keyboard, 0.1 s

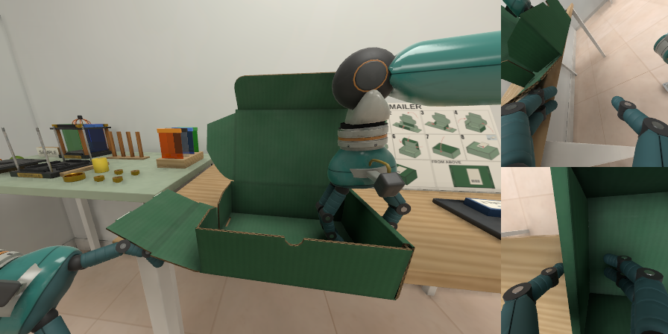R 183 182 242, 15 99 0, -98 15 13, 55, tips 0 -36 145, 12 36 147, -12 37 147. L -161 245 179, 88 43 19, -17 66 -73, 80, tips 0 49 145, 12 -48 147, -12 -49 147. Base. Head 7 16. Camera 987, 0 27 96, 100 0 0

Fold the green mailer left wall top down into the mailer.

R> z13 middle 0 -2 -2 L> d6 r13 w1 i1 e1 j1
